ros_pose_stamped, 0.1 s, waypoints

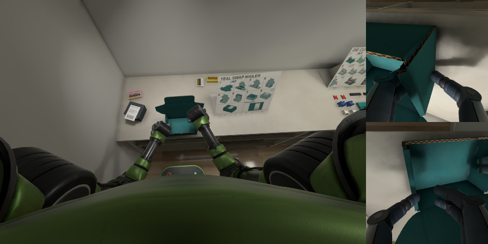R 465 -98 106, 26 27 -93, -8 96 25, 24, tips 0 -21 145, 12 20 146, -12 20 146. L 455 94 37, 41 -30 -86, 12 95 -28, 10, tips 0 14 144, 12 -14 145, -12 -12 144. Base. Camera 88 -4 978, 39 -2 -92, -6 -100 0
right_pose: {position: {x: 0.4655, y: -0.0977, z: 0.1058}, orientation: {x: -0.023, y: 0.981, z: 0.133, w: 0.138}}
right_gripper: {position: 0.0236}
right_thumb: {thumb_x: 0.0000, thumb_y: -0.0210, thumb_z: 0.1446}
right_index: {index_x: 0.0115, index_y: 0.0199, index_z: 0.1459}
right_middle: {middle_x: -0.0115, middle_y: 0.0196, middle_z: 0.1461}
left_pose: {position: {x: 0.4553, y: 0.0936, z: 0.0374}, orientation: {x: 0.028, y: 0.964, z: -0.151, w: 0.215}}
left_gripper: {position: 0.0101}
left_thumb: {thumb_x: 0.0000, thumb_y: 0.0143, thumb_z: 0.1445}
left_index: {index_x: 0.0115, index_y: -0.0136, index_z: 0.1450}
left_middle: {middle_x: -0.0115, middle_y: -0.0123, middle_z: 0.1443}
base: {forward: 0.0000, left: 0.0000, turn_left: 0.000}

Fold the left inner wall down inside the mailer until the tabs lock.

right_pose: {position: {x: 0.4917, y: -0.0378, z: 0.1126}, orientation: {x: -0.008, y: 0.993, z: 0.116, w: 0.025}}
right_gripper: {position: 0.0179}
right_thumb: {thumb_x: 0.0000, thumb_y: -0.0184, thumb_z: 0.1445}
right_index: {index_x: 0.0115, index_y: 0.0193, index_z: 0.1458}
right_middle: {middle_x: -0.0115, middle_y: 0.0176, middle_z: 0.1457}
left_pose: {position: {x: 0.4535, y: 0.0941, z: 0.0331}, orientation: {x: 0.029, y: 0.966, z: -0.148, w: 0.212}}
left_gripper: {position: 0.0000}
left_thumb: {thumb_x: 0.0000, thumb_y: 0.0103, thumb_z: 0.1435}
left_index: {index_x: 0.0115, index_y: -0.0070, index_z: 0.1428}
left_middle: {middle_x: -0.0115, middle_y: -0.0045, middle_z: 0.1412}
base: {forward: 0.0002, left: -0.0002, turn_left: 0.000}
